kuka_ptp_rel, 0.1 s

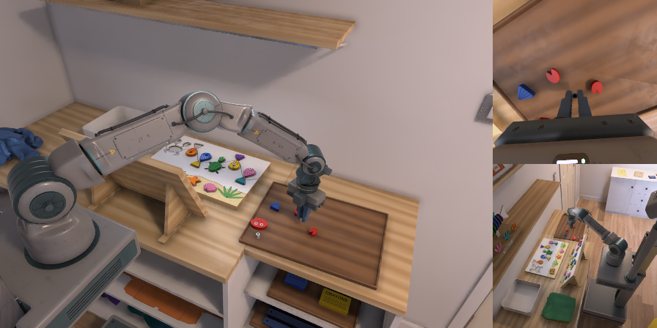R joints 28 72 -29 59 34 55 -40, 557 -446 51, 0 -1 -100, -32 -95 1, 11. Torso joints 611. Base. Camera -266 -630 861, 73 34 -59, 44 -90 2

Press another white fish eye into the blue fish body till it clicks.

PTP_REL {A1 -2.76, A2 -1.66, A3 -0.81, A4 2.91, A5 0.90, A6 -0.63, A7 0.34}
GRIP(0.0)
